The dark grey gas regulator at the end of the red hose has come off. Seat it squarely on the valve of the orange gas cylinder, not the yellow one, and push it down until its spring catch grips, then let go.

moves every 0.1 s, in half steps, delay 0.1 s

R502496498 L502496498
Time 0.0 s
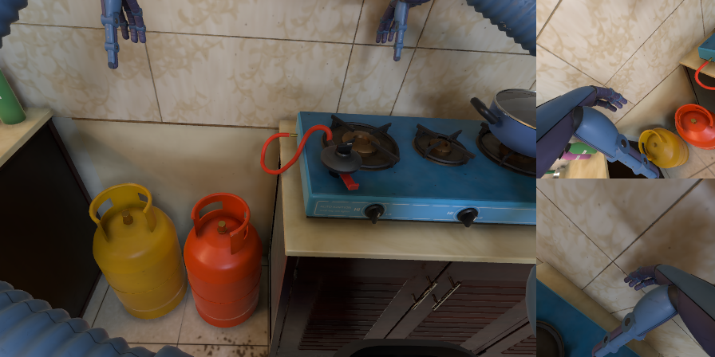C542 R582565454500600500500500600116t515473639i523611642m506611642r489611637e679563370 L435555396500600500500500400116t515527639i523389642m506389642r490388637e385580293

L514500496500502500500
L534506492502506500500
L558512490502510500500
L578518487504514500500
L592522487504516500500
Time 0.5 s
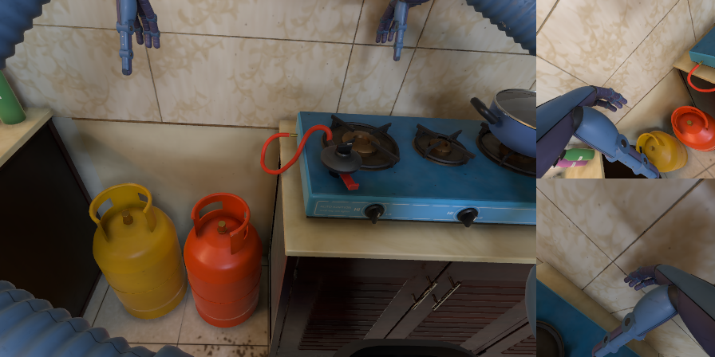C542 R582565454500600500500500600116t515473639i523611642m506611642r489611637e679563370 L446558395500600502493502400116t515527639i523389642m506389642r490388637e385581294

L600526485504516500500e506500516
L602526485504518498500
L600526483502518498500
R502496496 L600528483502518498500
L602528485504518498500
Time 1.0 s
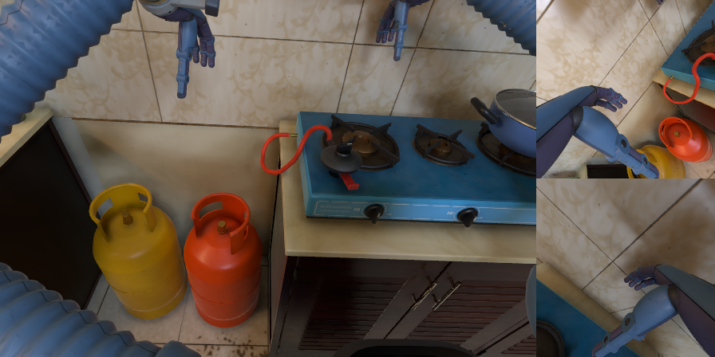C542 R582565454500600500500500600116t515473639i523611642m506611642r489611637e679563370 L469565392500600504479504402116t515527639i523389642m506389642r490388637e386581298

L600528485504518498500e514498532
L600526485504518498500
L602526485504518498500
L602528485502518498500
L600528485502516498500
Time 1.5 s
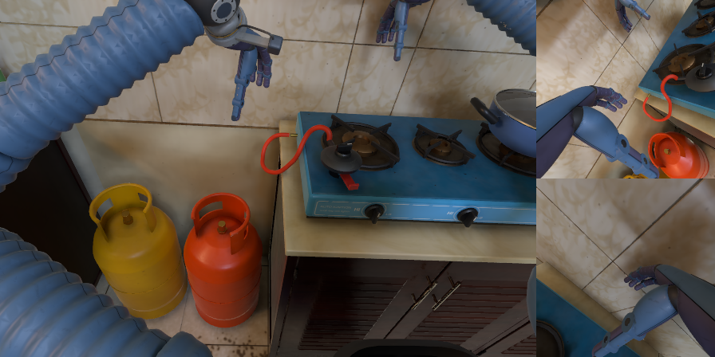C542 R582565454500600500500500600116t515473639i523611642m506611642r489611637e679563370 L497574389502600508463508408116t515527639i523389642m506389642r490388637e391580308

L600526485504516496500e530500552
L600526485504518496500e530498550
L600528485504518498500
L600530485502518498500
L600528485502518498500
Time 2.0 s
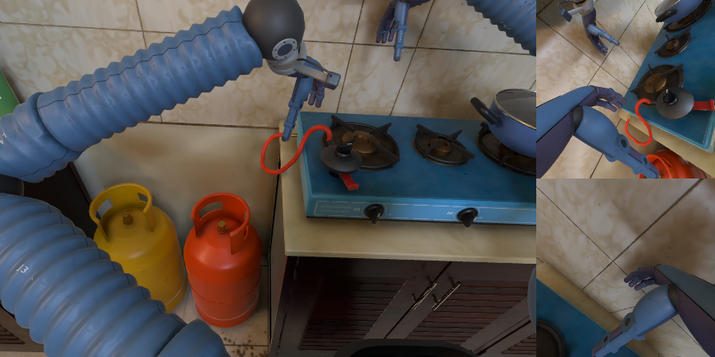C542 R582566454500600500500500600116t515473639i523611642m506611642r489611637e679563370 L523582385505599510449511415116t515527639i523389642m506389642r490388637e399579323

L594526485504516496500e546506558
L586524487504516496500e542508552
L570520489502514498500e536508544
L550514490500508498500e526508532
L530506494500504498500
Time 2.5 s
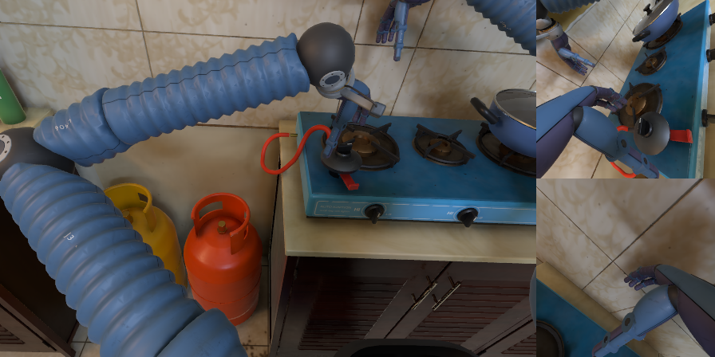C542 R582565454500600500500500600116t515473639i523611642m506611642r489611637e679562370 L545589383508599511437514423116t515527639i523389642m506389642r490388637e410580339

hold
hold
hold
L502496496
hold
L504496498
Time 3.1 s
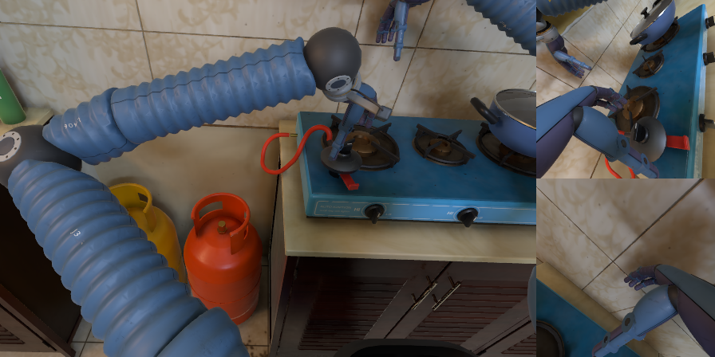C542 R582565454500600500500500600116t515473639i523611642m506611642r489611637e679563370 L548590382509599511437514424116t515527639i523389642m506389642r490388637e412580341

L504494496
hold
L504494496
hold
L502496498
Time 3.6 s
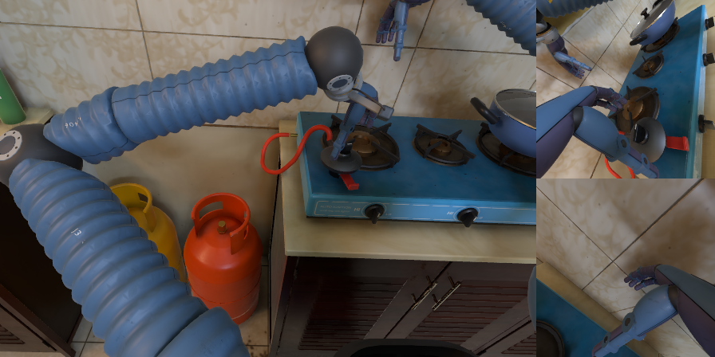C542 R582565454500600500500500600116t515473639i523611642m506611642r489611637e679563370 L548590382509599511437514424116t515527639i523389642m506389642r490388637e413579341

L502498498
L502510496502502500500
L502528494
L500548494
L500562494500502500500
L500564496e490534492
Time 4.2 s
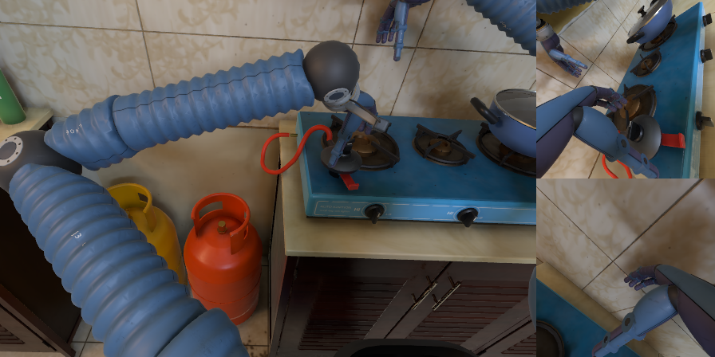C542 R582566454500600500500500600116t515473639i523611642m506611642r489611637e679563371 L548598382510599511436515425116t515527639i523389642m506389642r490388637e411585340

L502560496
L504548496
L502538498
L502520498
hold
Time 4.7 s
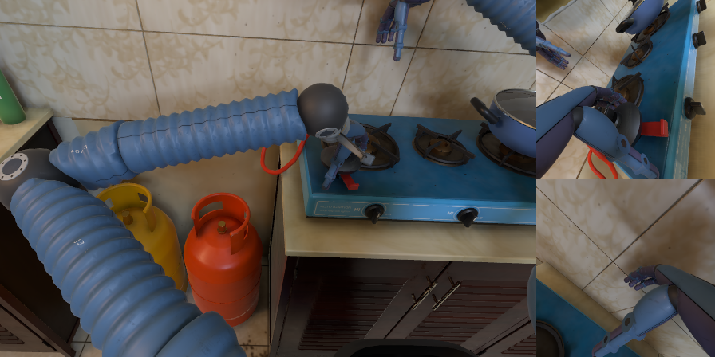C542 R582565454500600500500500600116t515473639i523611642m506611642r489611637e679563370 L548612381510599511435515425116t515527639i523389642m506389642r490388637e409591339

hold
Lt500499500i500501500m500501500r500501500
Lt500496502i500505500m500505500r500505500
Lt500495502i500505500
Lt500493502i500505500m500505500r500505500
Lt500494502i500505500m500505500r500505500
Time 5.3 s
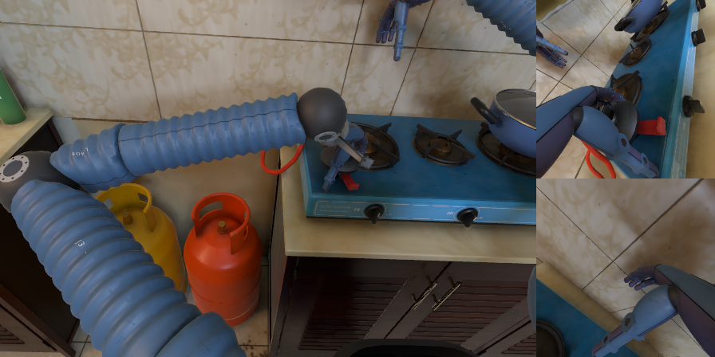C542 R582566454500600500500500600116t515473639i523611642m506611642r489611637e679563371 L548612381510599511435515425115t515524640i523394642m506394642r490393637e409591339

Lt500494501i500505500m500505500r500505500
L502498498500500500500t500493501i500505500m500505500r500505500
Li500505500m500505500r500505500
Lt500494500i500505500m500505500r500505500
Lt500496500i500505500m500505500r500505500
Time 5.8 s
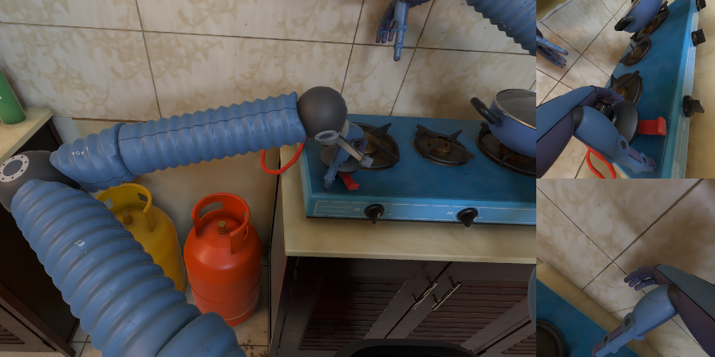C542 R582565454500600500500500600116t515473639i523611642m506611642r489611637e679563370 L548612381509599511435514425099t515516641i523402642m506402642r490401637e409591339

Lt500496503i500505500m500505500r500505500
Lt500494500i500505500m500505500r500501500
Lt500496499i500505500m500505500r500499500
Lt500493498i500499500m500505500
Lt500496500i500499500m500505500
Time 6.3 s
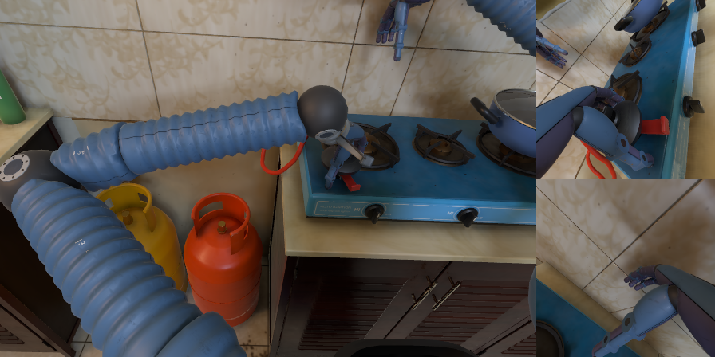C542 R582566454500600500500500600116t515473639i523611642m506611642r489611637e679563371 L548612381509599510435514425086t515511641i523409642m506410642r490404637e409591339

Lm500505500
Lt500498498m500499500
Lt501483506i499508501m500505500r500501500
Lt501469508i499515500m500510499
Lt501461506i499522499m500514498r500504500
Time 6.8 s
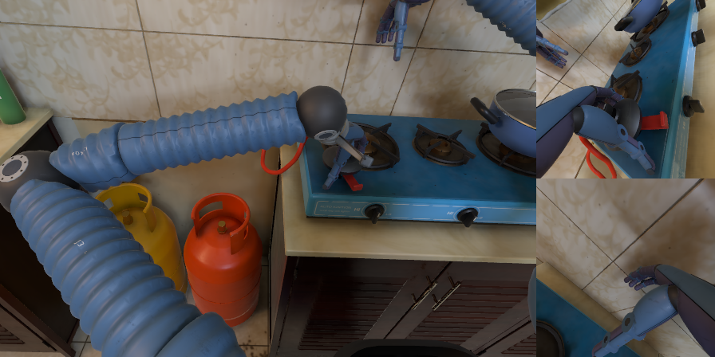C542 R582565454500600500500500600116t515473639i523611642m506611642r489611637e679563371 L548612381509599511435514425092t515513643i523404642m506408643r490403637e409591339

Li499522499m500514497r500506500
Lt501472503m500512498
L504502500t501475503i498517499m500512498r500505500
L504486498
L502462498t502467504i498518499m500512498r500503500
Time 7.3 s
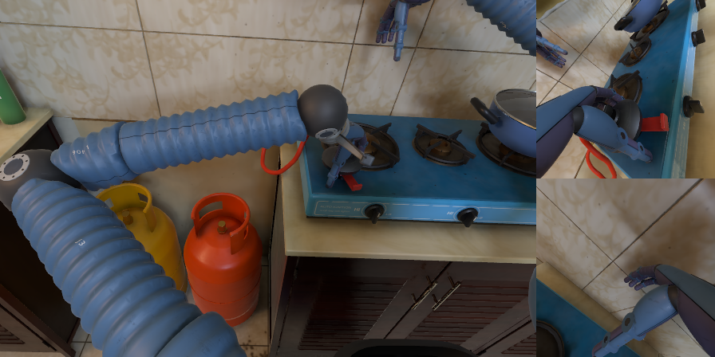C542 R582566454500600500500500600116t515473639i523611642m506611642r489611637e679563371 L548611381509599510435513425087t514511644i523408641m506411642r489406637e410590339

L502442498
L502434496
L502452496e504478502
L502478498
hold
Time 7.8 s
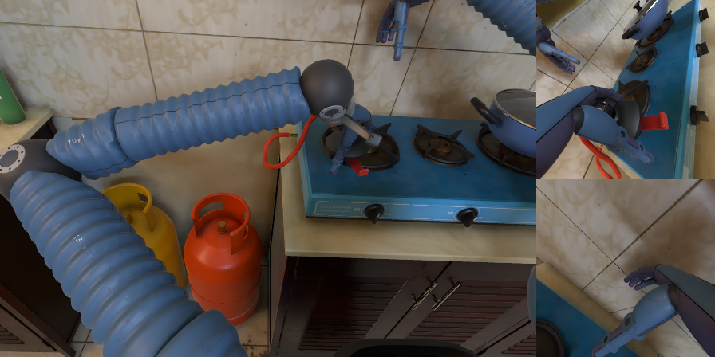C542 R582565454500600500500500600116t515473639i523611642m506611642r489611637e679563370 L548600381510599511436514425086t515510644i523407641m505410642r489405637e411585340

hold
L482494508502506500500
L460492520502512502500
L434492532500516502500
L418492543500520500500
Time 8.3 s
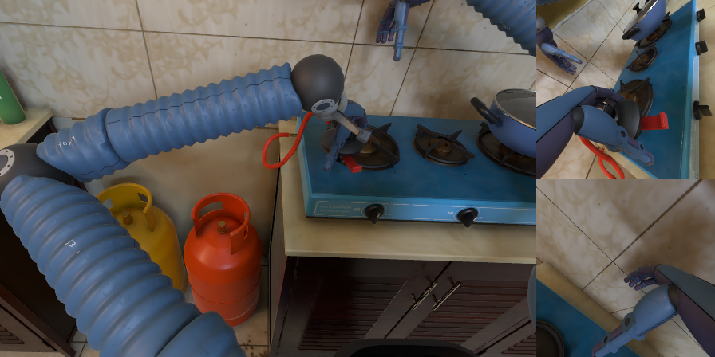C542 R582565454500600500500500600116t515473639i523611642m506611642r489611637e679563371 L542600385510599511431514429086t516510644i523407641m505410642r489405637e405588333

L406494549500524500500t500468504i498520499r501503500e454526438
L404492551500526502500e460520444
L404494551500526502500
L404496551500526502500
L404502551502526502500
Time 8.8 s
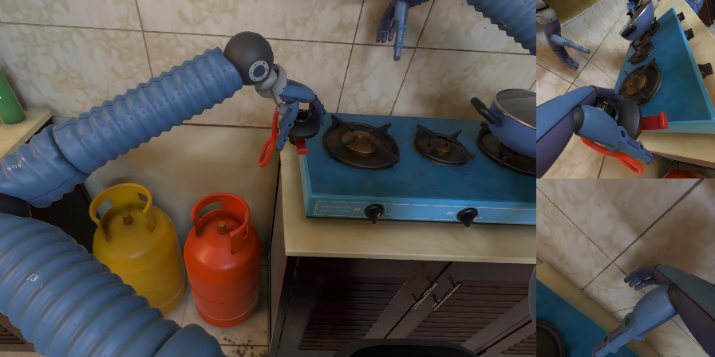C542 R582565454500600500500500600116t515473639i523611642m506611642r489611637e679562370 L516599398511599507417514447085t515509644i523407641m505410642r489405637e395594318

L406508549502528502500
L406516549500530502500e494518490
L408526549500530502500e498518496
L412536547502530504500e500522500
L416546543502530504500e504524506
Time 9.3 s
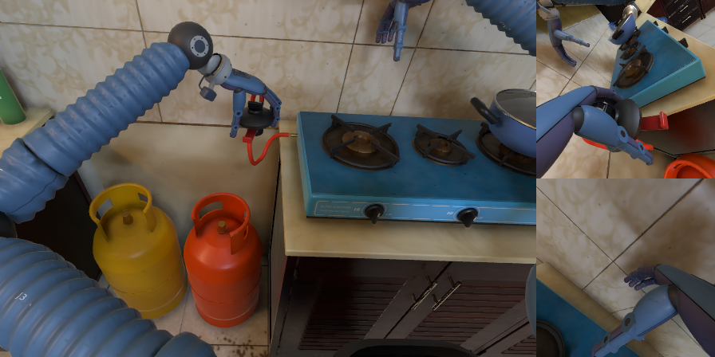C542 R582566454500600500500500600116t515473639i523611642m506611642r489611637e679562370 L490605412513599504405513471086t515509644i523407641m505410642r489405637e392599314

L424562539500530504500e506528510
L434572538500530502500e510528516
L446582530502530502500t499469504i499520500
L454588524502528502500
L466596518502526504500
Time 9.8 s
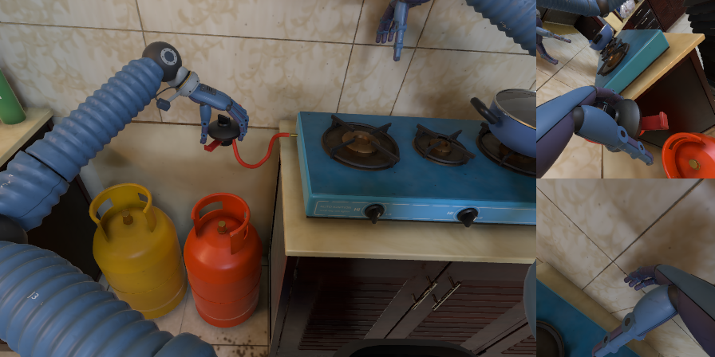C542 R582566454500600500500500600116t515473639i523611642m506611642r489611637e679563370 L472623421512599502401512496085t515509644i523407641m505410642r489405637e393605316

L476602514500522504500e514534518
L486604508500520502500e514534516
L492604504502520502500e514536514
L498606500502518502500t501470504i498521499m500514498e516538516
L502606500502516502500e518542518
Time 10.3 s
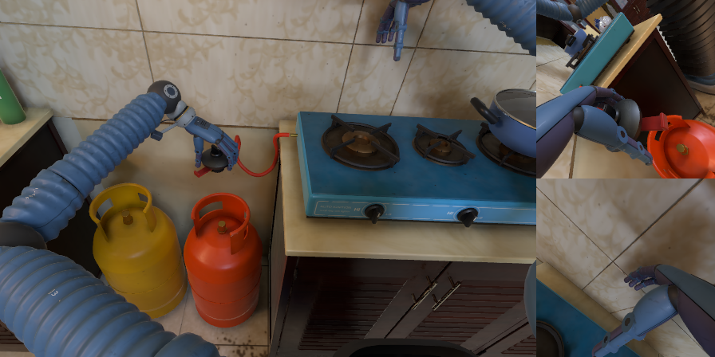C542 R582565454500600500500500600116t515473639i523611642m506611642r489611637e679562370 L465651424512599500402511518085t514509644i523407641m506410642r489404637e396614318

L502604498500516502500e520542520
L502604498500518502500e522540520
L502598498502516502500e522538520
L502586498502514502500e522536520
L504566498500510502500t502470504e520530518
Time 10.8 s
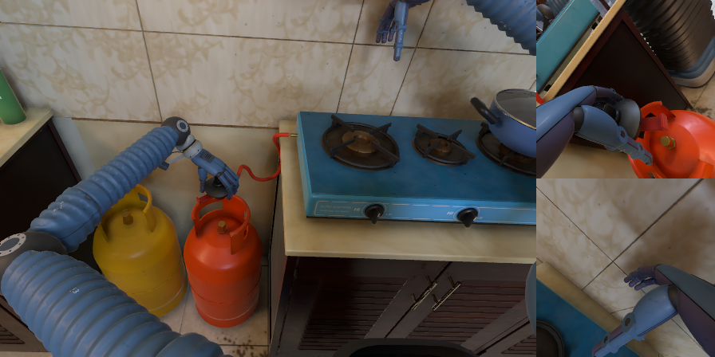C542 R582565454500600500500500600116t515473639i523611642m506611642r489611637e679562370 L465684424511599499406510534085t514509644i523407641m505410642r489404637e401626322

L502540500500506502500e516520516
L500516498
L502500498500502500500
hold
hold
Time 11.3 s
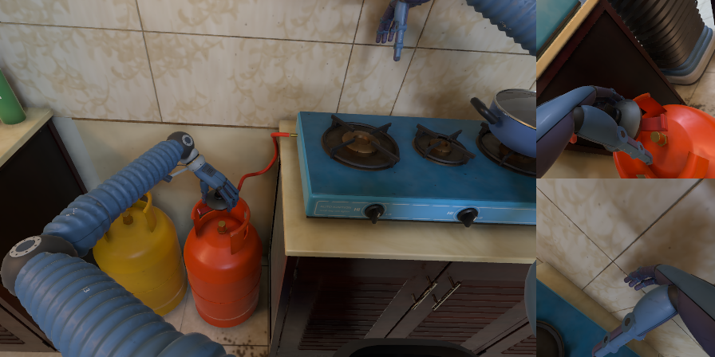C542 R582565454500600500500500600116t515473639i523611642m506611642r489611637e679562370 L465693424511599498408510539085t514509645i523407641m505410642r489405637e402629323

hold
hold
L500492500
Lt503471504
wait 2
L502510498498498502500
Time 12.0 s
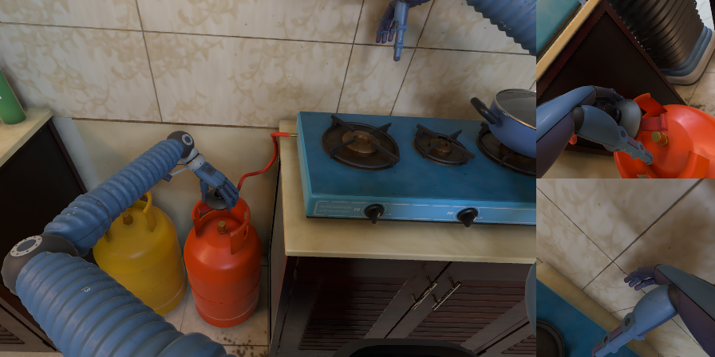C542 R582566454500600500500500600116t515473639i523611642m506611642r489611637e679563370 L465692424510599498408510539084t516508645i523407641m505411642r489405637e402629323

L502528498494498502500
L502542498492500504500
L502546498492500504500
L500550496e518520516
L500546496498500502500
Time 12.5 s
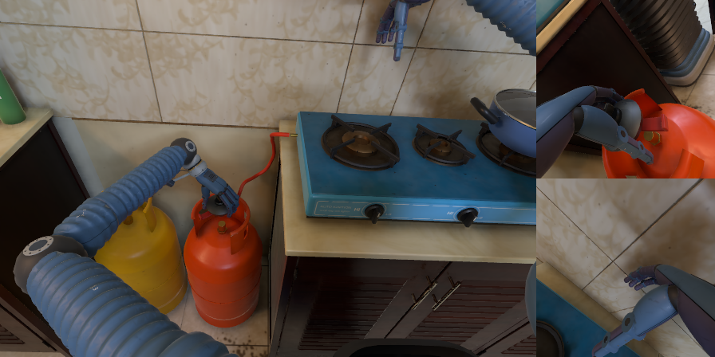C542 R582566454500600500500500600116t515473639i523611642m506611642r489611637e679563370 L465703424509599493408511538085t516509644i523407641m505411642r490405637e405633326

L500534498t500471504i497521500m501512499r501503500
L502524498
L502512498
L502500500498498500500i498523499
hold
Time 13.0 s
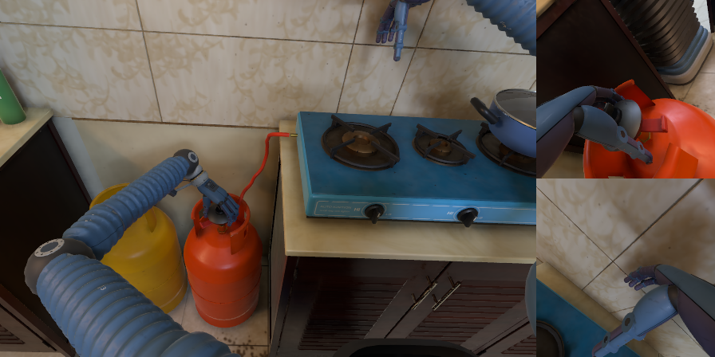C542 R582566454500600500500500600116t515473639i523611642m506611642r489611637e679563370 L465712424508599492408510538085t514509644i523407642m506411642r490406637e407636326

hold
L498502494498500502500t503472504i497522499r500503500
L498508492496500502500
L500510494
L502508500498498502500
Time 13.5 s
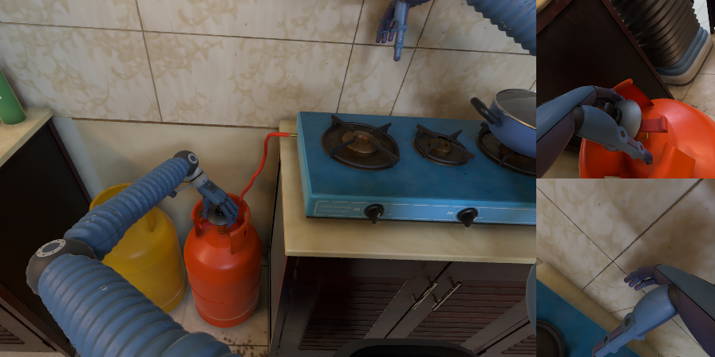C542 R582566454500600500500500600116t515473639i523611642m506611642r489611637e679563370 L464713423508599491408511538084t515508645i523407642m506411642r490406637e407636326

L502508502494498504500
L502508502492500504500
L502514502492500504500
L500518500
L500524500496498502500t500469504i499520500r500505500
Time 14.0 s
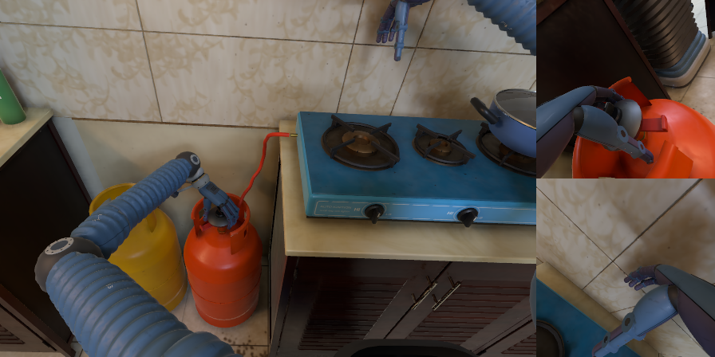C542 R582565454500600500500500600116t515473639i523611642m506611642r489611637e679563370 L465715423506599486408510538084t516509645i523407641m506412642r490407637e410638329

L500528500
hold
L500526496
L500516496
L500502496e504498506
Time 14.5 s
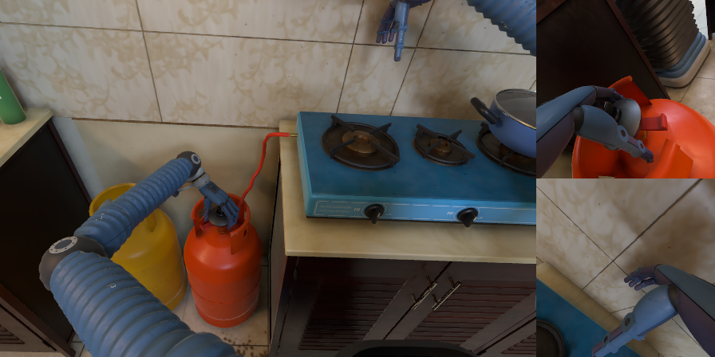C542 R582566454500600500500500600116t515473639i523611642m506611642r489611637e678563371 L465715424505599486408510537084t516508645i525406641m507411641r490407637e410638330

L500494496
L500484496
L500480498
L500478498
hold
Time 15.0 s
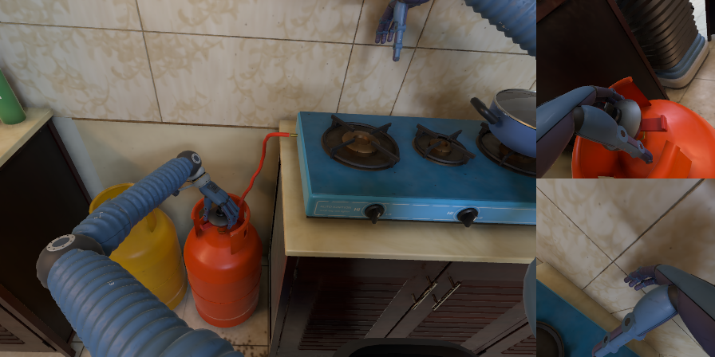C542 R582566454500600500500500600116t515473639i523611642m506611642r489611637e679562370 L465715423504599485407510537084t515508645i524406641m506411642r489407637e409637329

L500478500
hold
hold
L500486500t501477503i499516500m500509499r500503500
L500492498t500492502i499505501m500503500r500501500
L502492498t500500501i500500501m500500501r500499500
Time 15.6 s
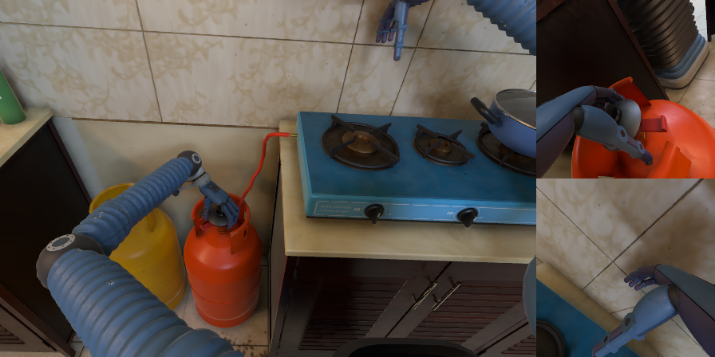C542 R582565454500600500500500600116t515473639i523611642m506611642r489611637e679562370 L465715423504599485407510537087t514510644i524406642m506411642r489407637e409637329

Lt500499499m500499500
L502494498t500500498i500500499r500499500
L502494498t500499498i500500499m500499499r500499500
L504494496t501498501i500498500m500498500r500497500
L506494496t502497502i500495501m500492500r501493500
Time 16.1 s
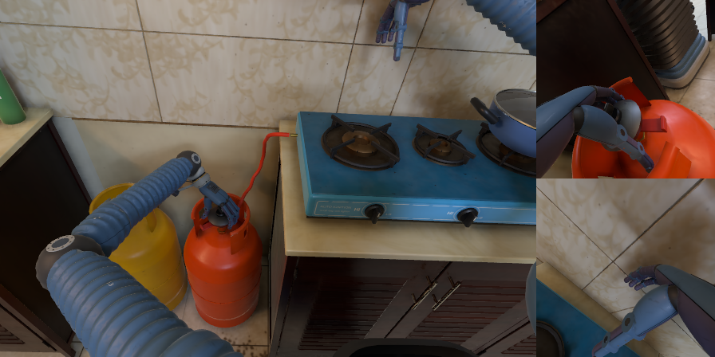C542 R582566454500600500500500600116t515473639i523611642m506611642r489611637e679562370 L465714423504599485407510537094t514515642i524403641m506408642r489404637e409637329

L506494496t501508498i499492501m500486500r501489500
L506496496t500513496i499491500m500486499r501490500
Lt500511497i499491500m500489500r500491500
L504494498t500506498
L502474498
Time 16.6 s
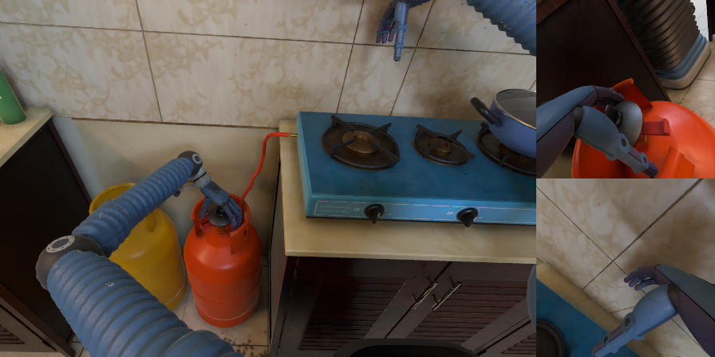C542 R582566454500600500500500600116t515473639i523611642m506611642r489611637e679562370 L466714423505599485408510537116t515526639i523389642m506389642r489389638e409637329

L502452498
L500434498e494476504
L500424498e492472504
L494412494e488470498
L488410486e484472490
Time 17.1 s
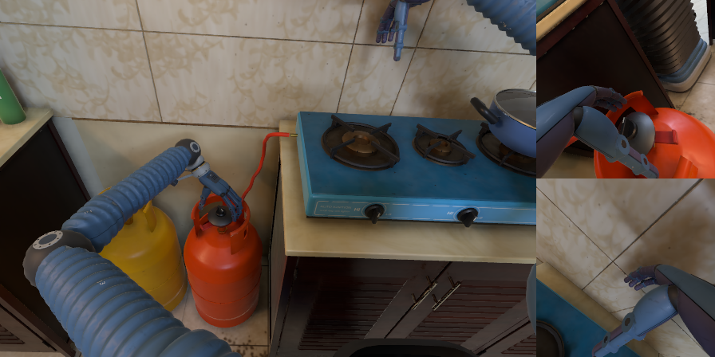C542 R582565454500600500500500600116t515473639i523611642m506611642r489611637e679562370 L466700422505599485407510537116t515527639i523389642m506389643r489389638e407632328

L474410478e476468480
L464416470e474472474
L458422466500500500500e472472470
L462428468e476472472
L472446474
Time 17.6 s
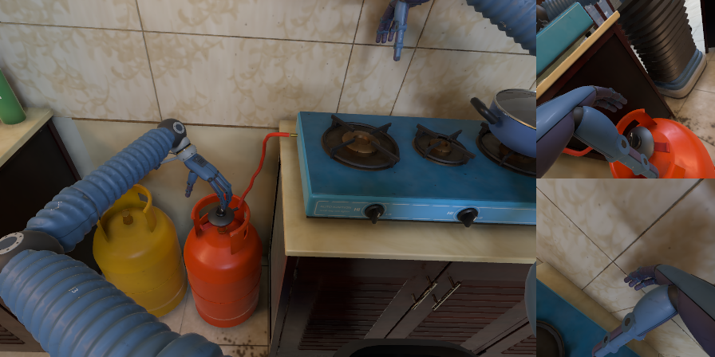C542 R582565454500600500500500600116t515473639i523611642m506611642r489611637e679563370 L457678416505599486408510537116t515527639i523389642m506389643r489388638e399622321

L482462482
L492480490
hold
hold
hold
L500494498
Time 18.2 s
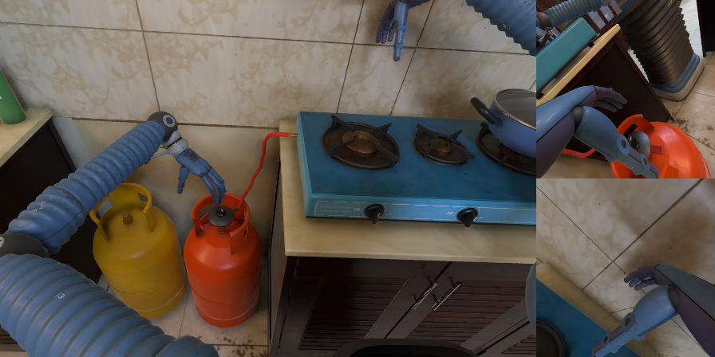C542 R582566454500600500500500600116t515473639i523611642m506611642r489611637e679563370 L454672413505599485408510537116t515527639i523389642m506389643r489389638e395619316

hold
hold
hold
hold
hold
